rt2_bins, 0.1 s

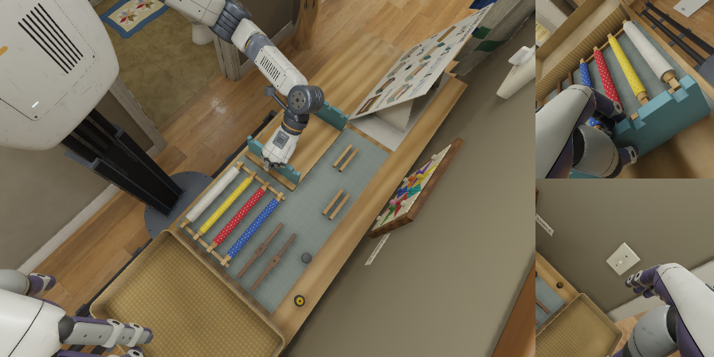R 445 -230 520, 0 0 -100, 100 0 0, 96, tips 15 -12 123, 21 106 124, 4 106 125, -13 107 122, -28 104 102. L 445 185 75, 0 0 -100, 24 97 0, 7, tips 15 -35 124, 24 -58 125, 6 -58 125, -10 -43 56, -22 -42 51. Base. Camera 593 -128 802, -18 32 -93, 90 44 -2

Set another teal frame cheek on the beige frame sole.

0 128 128 128 128 128 128 0 128 128 128 128 128 128 128 128 128 128 128 128 128 128 128 128 128 127 128 128 128 255 128 128 128 128 128 128 128 128 128 128 128 128 128 128 128 128 128 128
